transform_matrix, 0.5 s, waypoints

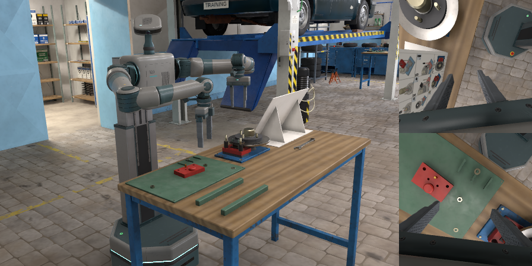R 593 -156 119, 0 0 -100, -40 92 0, 128. L 443 317 190, 0 0 -100, -92 -40 0, 60. Base. Camera 1704 -1427 621, -65 72 -27, 75 66 -3
right matrix: -0.916 -0.401 0.001 0.593 -0.401 0.916 0.003 -0.156 -0.002 0.003 -1.000 0.119; gripper: 0.128
left matrix: 0.396 -0.918 0.004 0.443 -0.918 -0.396 0.000 0.317 0.001 -0.003 -1.000 0.190; gripper: 0.060
base: 0.000 0.000 0.000

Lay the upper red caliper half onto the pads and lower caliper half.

right matrix: -0.995 0.101 -0.006 0.602 0.101 0.995 0.000 -0.280 0.006 0.000 -1.000 0.061
left matrix: 0.396 -0.918 0.004 0.443 -0.918 -0.396 0.001 0.317 0.001 -0.004 -1.000 0.190
